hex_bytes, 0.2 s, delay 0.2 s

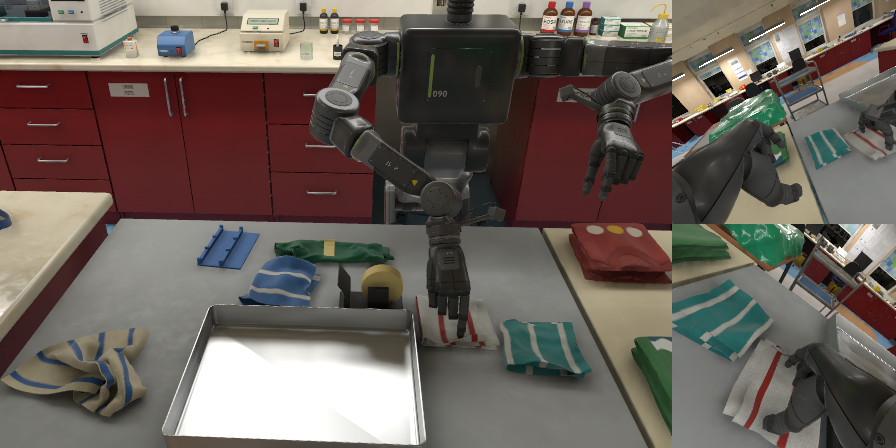R 228 703 851, 10 100 0, -3 0 -100, 54, tips 15 0 124, 15 94 125, 6 44 74, -10 41 66, -21 39 59. L 495 499 972, -27 91 -32, 3 34 94, 39, tips 15 -10 125, 15 -84 126, 6 -43 75, -10 -40 66, -21 -39 59. Base. Camera 1520, 0 51 86, 100 0 0

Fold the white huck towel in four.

7FE87C801800800800728800800800800800800800800800800800800800800800800800800800800800986800800800800800800800800800800800800800800800800800800
